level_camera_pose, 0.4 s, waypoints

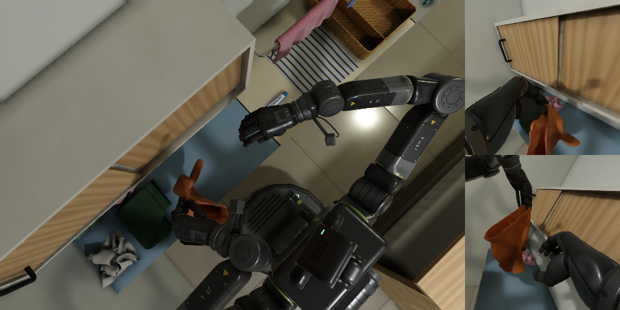R 62 836 142, -50 81 -29, -81 -56 -19, 39, tips 15 20 124, 21 74 125, 4 74 125, -13 75 122, -28 77 109. L -114 755 -24, -26 81 52, 97 20 16, 0, tips 15 -42 124, 21 -53 127, 4 -47 125, -12 -47 122, -28 -49 110. Base. Camera 1179, 0 99 12, 100 0 0
R515709286450581471419444481039t500500500i500500500m500500500r500500500l500500500 L471689244474581552597520516000t500500500i500500500m500500500r500500500l500500500 B500500500

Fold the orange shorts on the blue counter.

R515709285450581471420443480039m500499500 Lt504468484i498522491m501509495
